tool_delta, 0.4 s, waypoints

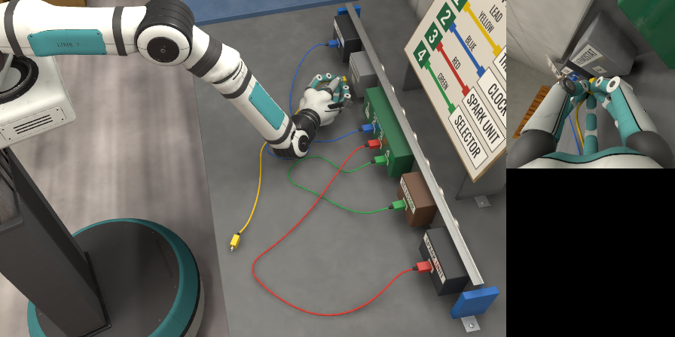R 152 959 986, 52 10 85, -30 95 8, 11, tips 0 -12 147, 11 -4 144, 7 11 147, -8 13 146, -13 -5 145. Base. Camera 1016, -6 80 60, 100 7 0

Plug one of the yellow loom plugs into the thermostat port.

R507495505498504499489t500507496i496501498m495493495r504492496l506503497 B500500500
